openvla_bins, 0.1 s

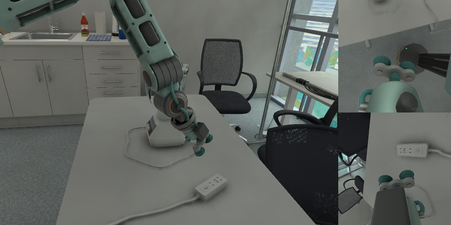R 102 97 708, 52 65 55, -54 75 -38, 40. L -551 -343 787, 36 89 27, -31 39 -86, 40. Camera 1303, 3 -90 -43

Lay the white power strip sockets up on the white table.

129 138 127 128 131 128 255 128 128 128 128 128 128 255
